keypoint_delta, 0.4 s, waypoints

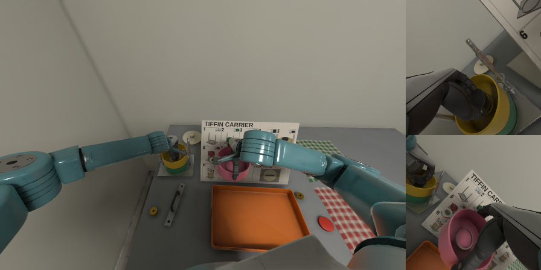R 110 420 296, 0 100 0, 5 0 100, 96, tips 16 -22 117, 22 113 120, 4 111 124. L -139 525 416, -1 100 3, 0 3 -100, 43, tips 15 -18 124, 21 -76 125, 3 -76 125. Base. Head -15 44. Camera 631, 0 70 72, 100 0 0

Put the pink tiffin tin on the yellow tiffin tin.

R500500500t498502500i498487504m501490501 L500505500501499516501500486t502470492i499519495m501511497 B500500500
